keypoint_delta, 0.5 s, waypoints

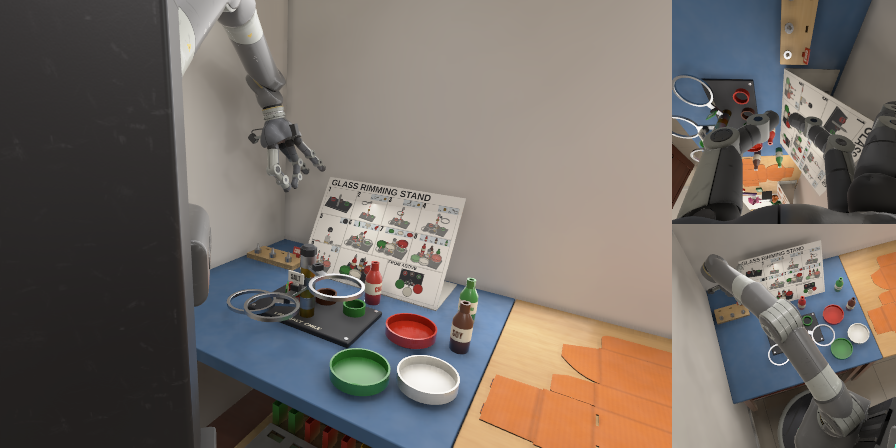R -117 229 1148, 25 97 -5, 51 -9 86, 12, tips 0 -19 176, 30 123 158, 0 16 178, -30 125 157. Base. Camera 499, 1 29 96, 100 -5 0

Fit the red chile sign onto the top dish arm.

R527515573462505513462508513t500500500i500501499m500499500r500501500 B500500500
